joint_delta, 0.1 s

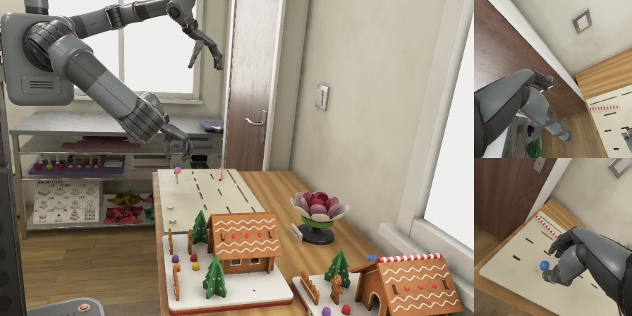R joints 40 43 -76 120 11 -91 100, 473 -53 102, 0 0 -100, 97 -25 0, 38, tips 17 20 123, 26 74 124, 6 74 125, -13 40 66. L joints 98 54 -70 88 -104 80 -124, 606 36 428, 0 0 -100, -100 0 0, 96, tips 17 13 122, 29 -106 123, 6 -107 125, -18 -107 121. Torso joints 770. Base. Camera 28 -1312 513, 46 84 -29, 88 -46 8

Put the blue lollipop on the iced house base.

R419455574486444482424501t500500500i500500500m500500500r500500499 B500500500
